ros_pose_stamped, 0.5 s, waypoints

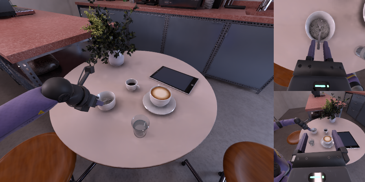R 263 -277 357, 77 63 -7, 63 -77 5, 68. L 472 78 71, 46 -30 -84, -55 -84 0, 22. Camera 152 -18 406, 72 -15 -68, -20 -98 0
right_pose: {position: {x: 0.2628, y: -0.2767, z: 0.3569}, orientation: {x: -0.683, y: -0.263, z: -0.648, w: 0.211}}
right_gripper: {position: 0.0680}
left_pose: {position: {x: 0.4716, y: 0.0782, z: 0.0712}, orientation: {x: 0.919, y: -0.273, z: 0.273, w: 0.083}}
left_gripper: {position: 0.0217}

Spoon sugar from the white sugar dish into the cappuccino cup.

right_pose: {position: {x: 0.2632, y: -0.2770, z: 0.3567}, orientation: {x: -0.682, y: -0.264, z: -0.649, w: 0.209}}
left_pose: {position: {x: 0.4713, y: 0.0794, z: 0.0694}, orientation: {x: 0.913, y: -0.271, z: 0.291, w: 0.090}}
